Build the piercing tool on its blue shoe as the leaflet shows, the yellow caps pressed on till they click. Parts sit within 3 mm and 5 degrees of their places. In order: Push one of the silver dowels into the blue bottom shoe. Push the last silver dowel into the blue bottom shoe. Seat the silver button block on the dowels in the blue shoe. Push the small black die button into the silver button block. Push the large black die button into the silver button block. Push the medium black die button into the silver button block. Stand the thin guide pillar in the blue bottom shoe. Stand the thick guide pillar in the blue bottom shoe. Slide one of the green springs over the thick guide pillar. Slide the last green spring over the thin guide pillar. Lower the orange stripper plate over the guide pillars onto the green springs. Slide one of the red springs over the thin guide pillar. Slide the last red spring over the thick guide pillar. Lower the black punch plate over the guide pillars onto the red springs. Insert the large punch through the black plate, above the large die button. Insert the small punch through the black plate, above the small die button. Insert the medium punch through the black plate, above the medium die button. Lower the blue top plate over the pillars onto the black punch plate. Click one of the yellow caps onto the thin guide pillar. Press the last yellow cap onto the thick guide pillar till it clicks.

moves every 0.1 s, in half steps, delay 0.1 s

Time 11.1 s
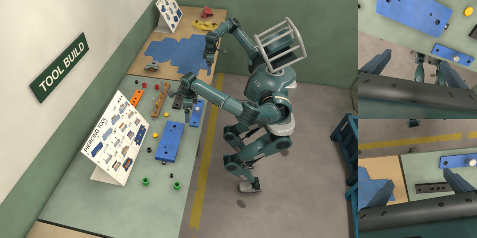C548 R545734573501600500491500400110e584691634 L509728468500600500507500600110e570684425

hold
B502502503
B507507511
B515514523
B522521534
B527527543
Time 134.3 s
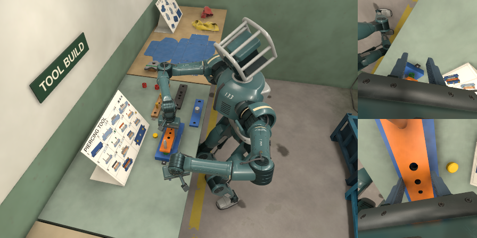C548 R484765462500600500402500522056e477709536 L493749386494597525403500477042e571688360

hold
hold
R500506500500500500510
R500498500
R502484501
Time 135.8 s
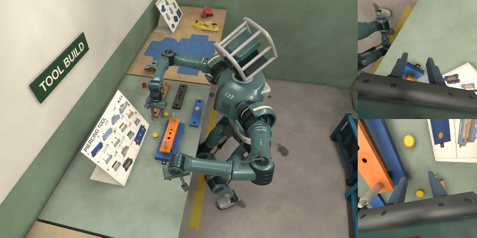C548 R464759495498600493405501530047e481709568 L493749386494597526403500477042e571688360

R439504592496508502500e534498569
R443504594496506502500e538500567
R448504597494506501500
R451504599494508501500
R457504598496508502500
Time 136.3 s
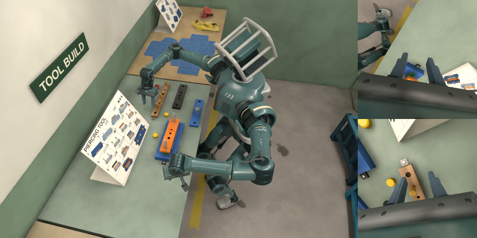C548 R449760521496599488407501536047e491709587 L493749386494597525403500477042e571688360

R462506601495506504500
R465506603495506504500
R468504606496508502500
R473504606494508501500
R477506606493508503500
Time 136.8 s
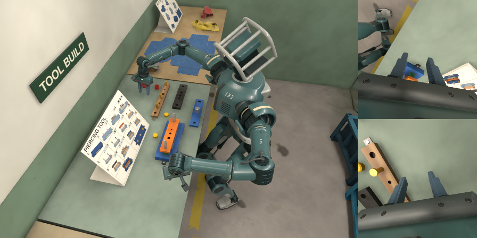C548 R439761549493598483410500543047e502710600 L493749386494597525403500477042e571688360

R482506607495506504500
R482506610496506502500
R481506604496506502500
R485516595496506502500
R487526580496506502500
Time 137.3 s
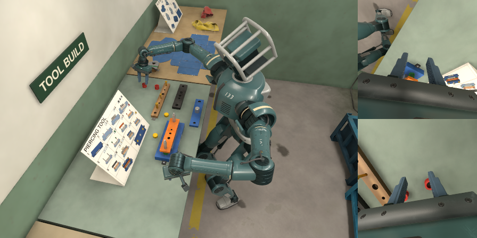C548 R434763578489597479412501548047e512711607 L493749386494597525403500477042e571688360

R493530548
R495528518
R499518502
hold
hold
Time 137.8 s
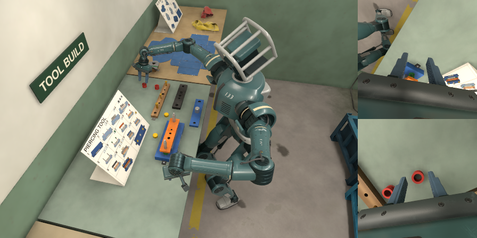C548 R433770587488597478413501549047e513712608 L493749386494597525403500477042e571688360

hold
hold
hold
R500502500
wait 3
R500506500500502500500
R502514501
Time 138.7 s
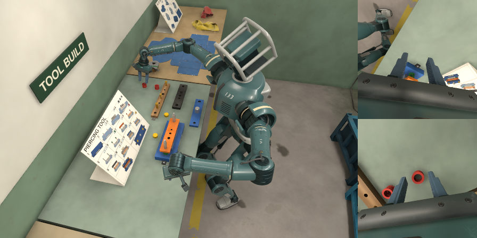C548 R433770587488597478413500550047e513712608 L493749386494597525403500477042e571688360

R502526501
R502534501
R500532500
R500524500
R500516500
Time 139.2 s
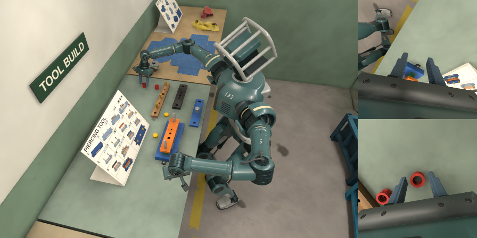C548 R433777588488597478414501550047e513713608 L493749386494597525403500477042e571688360

R500508500e502494501
R500504500
hold
hold
R500500500499500502460
R500500500499500502460
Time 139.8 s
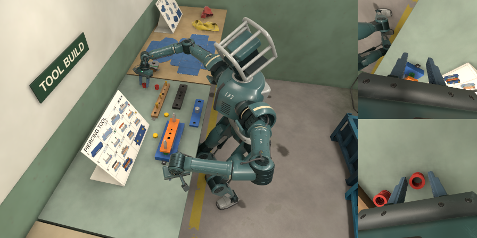C548 R433779588488597478414500550047e513713608 L493749386494597525403500477042e571688360

R500500500500500500460
R500500500500500500465
hold
hold
hold
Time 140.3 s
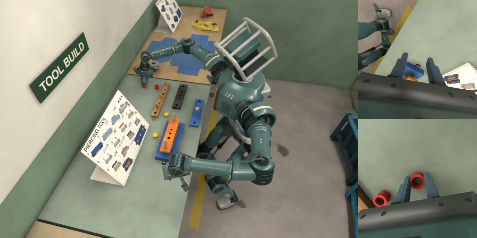C548 R433779588487597478414500550029e513713608 L493749386494597525403500477042e571688360

hold
R500486500
R500474496
R509466470
R519464441
R525466419
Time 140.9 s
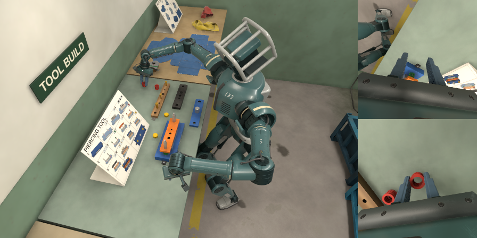C548 R435773583487597478414500550028e514712609 L493749386494597525403500477042e571688360

R530470405
R531474399501502498500
R529474398
R529472398
R532474402498500499500
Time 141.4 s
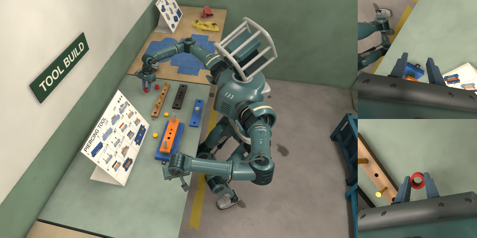C548 R442765556487597479414500551028e513711608 L493749386494597525403500477042e571688360

R531474399e470494481
R531472399e462488474
R531472399500502500500
R531474399
R531474399
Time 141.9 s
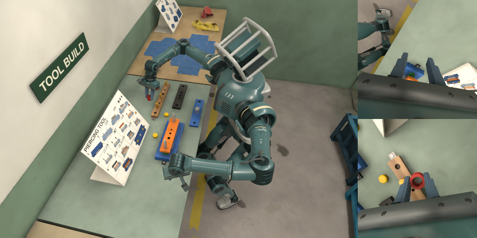C548 R451758529487597479415500552028e503709601 L493749386494597525403500477042e571688360

R531474399
R531474399498500499500
R531472399
R531472399
R533474400500502500500e457480423
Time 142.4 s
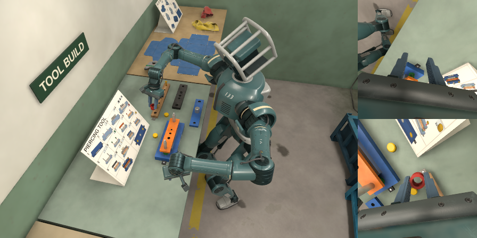C548 R459751501487597478415500552028e489708585 L493749386494597525403500477042e571688360

R531474399e461476416
R531472399
R533474400
R534474398
R533474400497502501500
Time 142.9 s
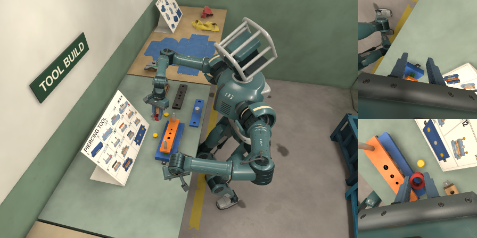C548 R467744473487597479415500553028e479702561 L493749386494597525403500477042e571688360

R532474402
R531472399
R532476402
R528488411500500500500
R524500425
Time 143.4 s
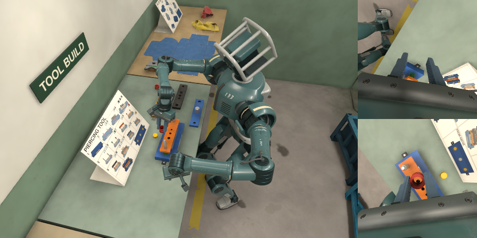C548 R475737446487597478416500554028e478697533 L493749386494597525403500477042e571688360

R513516456
R504524483
R499518497
hold
hold
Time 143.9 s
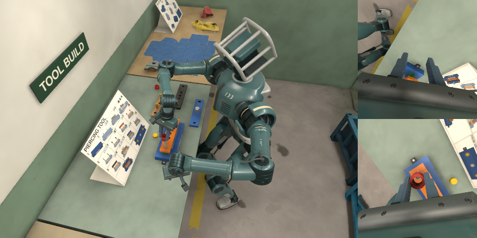C548 R477741437486597478416500554028e480698522 L493749386494597525403500477042e571688360

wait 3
R503504499
R503510499
R501516498
R500518500
R500520500
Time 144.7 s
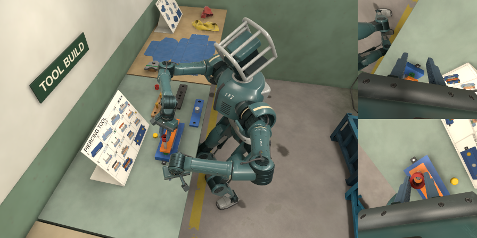C548 R478743437486597478416500554028e480699522 L493749386494597525403500477042e571688360

R500520500
R500522500
R500528500
R500538500
R500546500499502502500
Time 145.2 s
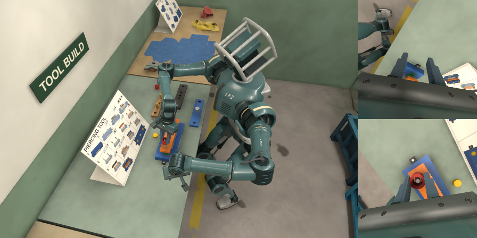C548 R478749437486597478416500554028e479702523 L493749386494597525403500477042e571688360

R500544500
R500534500500500500500
R499524502
R500518500
hold
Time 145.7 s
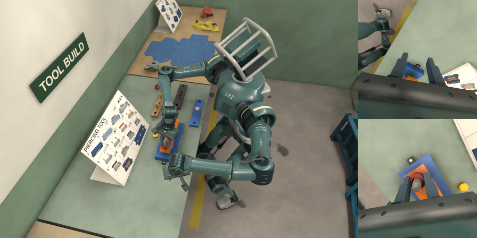C548 R478759438486597479416500555028e479707523 L493749386494597525403500477042e571688360

hold
hold
R500502500500500500513
R500500500
R500488500
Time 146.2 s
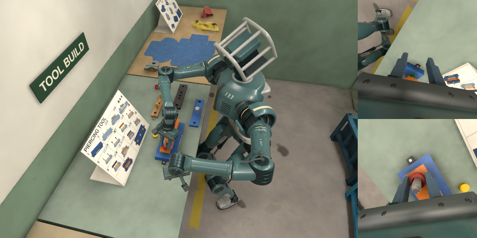C548 R478761438486597479416500555038e479708523 L493749386494597525403500477042e571688360

R500472500500500500505
R502450501
R498432506
R486430526
R470442552
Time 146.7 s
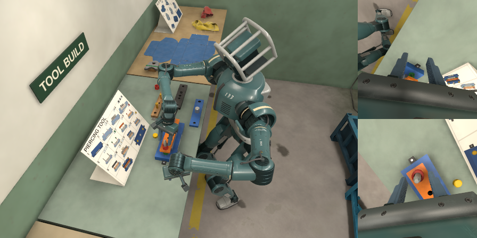C548 R477748439485597478416500555047e479703523 L493749386494597525403500477042e571688360

R457464572
R449482584
R447492587e496494585
R449494588e500500585
R448492585e505504579
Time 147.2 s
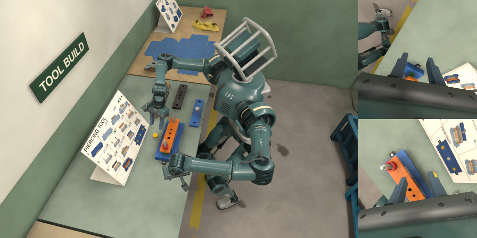C548 R465741460486597478416500555047e477699543 L493749386494597526403500477042e571688360

R447494587
R448492585
R450492587
R449492588
R448494585
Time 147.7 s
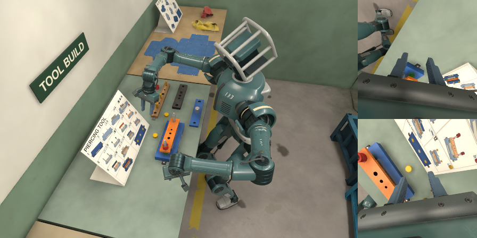C548 R451739484486597478416500555047e480700564 L493749386494597526403500477042e571688360

R449500584
R450510582
R463534562
R477554540
R488550519
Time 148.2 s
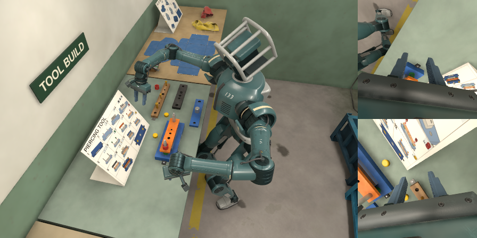C548 R440743504486597478416500555047e485704577 L493749386494597525403500477042e571688360

R497534505
R500516500
R501504498
hold
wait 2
B497504497
